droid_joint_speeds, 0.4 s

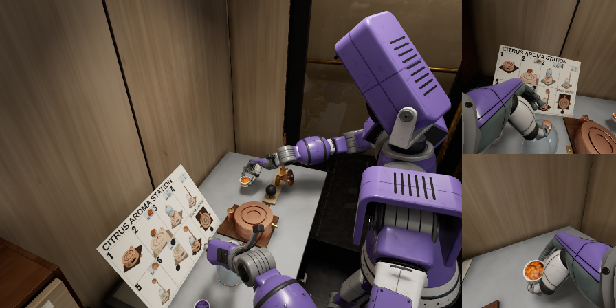R joints 32 51 -41 100 16 -43 102, 534 -246 937, 40 50 -77, 78 -62 0, 29, tips 15 15 125, 14 74 125, 6 44 64, -10 42 56. L joints 5 61 -6 128 52 -44 70, 416 199 1057, 18 -69 -70, -97 -25 0, 40, tips 15 -19 124, 24 -75 125, 7 -75 125, -10 -40 66. Torso joints 531. Base. Camera 139 681 1749, 37 -74 -55, -91 -41 -5

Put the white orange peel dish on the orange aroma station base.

[-0.06, -0.03, 0.00, 0.68, -0.15, -0.52, 0.14, 0.86, 0.000, 0.000, 0.000, 0.000, 0.000, 0.000, 0.000, 0.003, -0.001, 0.000, 0.006, -0.004, 0.00, 0.00, 0.01, 0.01, 0.00, 0.00, 0.00, 0.58, 0.000, 0.000, 0.000, 0.000, 0.000, 0.000, 0.000, 0.000, 0.000, 0.000, 0.000, 0.000, -0.001, 0.000, 0.000, 0.000]
